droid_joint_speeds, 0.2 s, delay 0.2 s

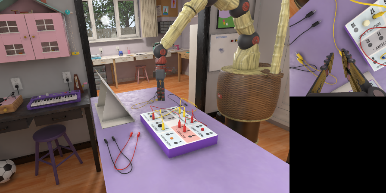R joints -11 27 35 77 0 41 30, 652 117 99, 1 0 -100, 34 94 0, 26. Torso joints 262. Base. Camera 847 1168 490, -8 -94 -34, -99 11 -6

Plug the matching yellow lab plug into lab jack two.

[0.00, 0.01, -0.01, -0.01, 0.01, 0.02, -1.44, 0.81, 0.000, 0.000, 0.000, 0.00]
